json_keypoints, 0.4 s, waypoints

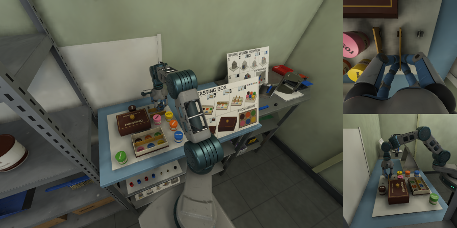R 672 -135 39, 0 0 -100, 63 -78 0, 8, tips 0 -12 159, 15 0 158, 0 15 158, -14 0 158. Base. Camera 27 125 673, 62 -33 -71, -47 -88 1
{"arm": {"points": [672.2, -135.2, 159.5, 663.6, -124.2, 39.4, 681.2, -146.1, 39.5], "thumb": [0.0, -12.3, 158.6], "index": [14.7, 0.0, 158.2], "middle": [0.0, 14.9, 158.1], "ring": [-13.9, 0.0, 157.7]}, "base": [0.0, 0.0, 0.000]}

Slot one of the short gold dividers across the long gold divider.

{"arm": {"points": [672.5, -135.8, 160.0, 666.4, -127.1, 40.1, 679.0, -142.7, 40.0], "thumb": [0.0, -2.2, 153.9], "index": [1.1, 0.0, 152.4], "middle": [0.0, 2.1, 152.3], "ring": [-2.6, 0.0, 152.4]}, "base": [-0.1, 0.0, 0.000]}
